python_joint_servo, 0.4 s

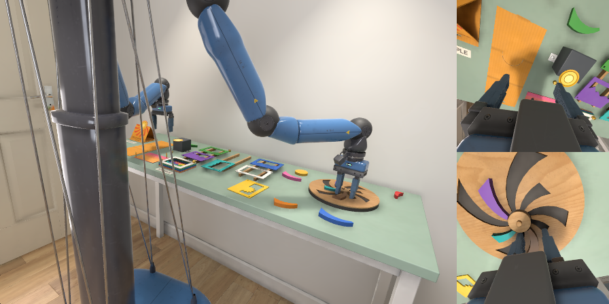R joints 61 24 70 0 -94 -41, 321 -653 31, 0 0 -100, -35 -94 0, 37. L joints 5 13 101 0 -114 -5, 504 251 114, 0 0 -100, 0 -100 0, 94. Torso joints 721. Base. Camera -563 -552 379, 89 35 -28, 38 -92 6
right.servo_j([1.066, 0.416, 1.229, 0.000, -1.648, -0.713])
right.gripper.move(0.037)
left.servo_j([0.084, 0.234, 1.757, 0.000, -1.991, -0.084])
left.gripper.move(0.094)
torso.move(0.721)
base.move(0.000, 0.000, 0.000)

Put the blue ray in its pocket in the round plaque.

right.servo_j([1.095, 0.366, 1.398, -0.001, -1.764, -0.889])
left.servo_j([0.084, 0.233, 1.759, 0.000, -1.992, -0.084])
